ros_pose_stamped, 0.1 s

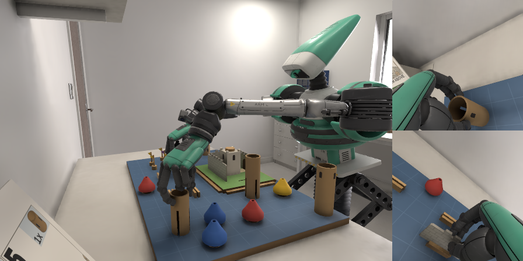R 651 -17 87, 8 1 -100, 98 16 8, 7, tips 15 34 124, 24 54 125, 7 58 125, -10 40 66, -22 39 60. L 693 332 109, 0 0 -100, -88 -48 0, 37, tips 15 -20 125, 24 -71 125, 6 -71 125, -10 -41 57, -21 -40 52. Base. Camera 753 832 347, -20 -96 -18, -98 21 -3
right_pose: {position: {x: 0.6511, y: -0.0175, z: 0.0873}, orientation: {x: 0.646, y: 0.763, z: 0.032, w: 0.028}}
right_gripper: {position: 0.0068}
right_thumb: {thumb_x: 0.0149, thumb_y: 0.0342, thumb_z: 0.1243}
right_index: {index_x: 0.0238, index_y: 0.0540, index_z: 0.1252}
right_middle: {middle_x: 0.0066, middle_y: 0.0579, middle_z: 0.1253}
right_ring: {ring_x: -0.0099, ring_y: 0.0401, ring_z: 0.0658}
right_little: {little_x: -0.0216, little_y: 0.0392, little_z: 0.0596}
left_pose: {position: {x: 0.6932, y: 0.3319, z: 0.1088}, orientation: {x: -0.859, y: 0.511, z: 0.003, w: 0.001}}
left_gripper: {position: 0.0367}
left_thumb: {thumb_x: 0.0148, thumb_y: -0.0197, thumb_z: 0.1245}
left_index: {index_x: 0.0238, index_y: -0.0715, index_z: 0.1254}
left_middle: {middle_x: 0.0063, middle_y: -0.0712, middle_z: 0.1254}
left_ring: {ring_x: -0.0096, ring_y: -0.0409, ring_z: 0.0572}
left_little: {little_x: -0.0215, little_y: -0.0405, little_z: 0.0523}
base: {forward: 0.0000, left: 0.0000, turn_left: 0.000}

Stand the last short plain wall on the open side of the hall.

right_pose: {position: {x: 0.6513, y: -0.0172, z: 0.0870}, orientation: {x: 0.646, y: 0.763, z: 0.032, w: 0.028}}
right_gripper: {position: 0.0000}
right_thumb: {thumb_x: 0.0149, thumb_y: 0.0382, thumb_z: 0.1243}
right_index: {index_x: 0.0237, index_y: 0.0504, index_z: 0.1257}
right_middle: {middle_x: 0.0066, middle_y: 0.0529, middle_z: 0.1253}
right_ring: {ring_x: -0.0099, ring_y: 0.0401, ring_z: 0.0656}
right_little: {little_x: -0.0214, little_y: 0.0391, little_z: 0.0597}
left_pose: {position: {x: 0.6933, y: 0.3319, z: 0.1087}, orientation: {x: -0.859, y: 0.511, z: 0.003, w: 0.001}}
left_gripper: {position: 0.0219}
left_thumb: {thumb_x: 0.0157, thumb_y: -0.0315, thumb_z: 0.1224}
left_index: {index_x: 0.0235, index_y: -0.0653, index_z: 0.1243}
left_middle: {middle_x: 0.0062, middle_y: -0.0660, middle_z: 0.1241}
left_ring: {ring_x: -0.0106, ring_y: -0.0418, ring_z: 0.0565}
left_little: {little_x: -0.0211, little_y: -0.0405, little_z: 0.0523}
base: {forward: 0.0000, left: -0.0002, turn_left: 0.000}
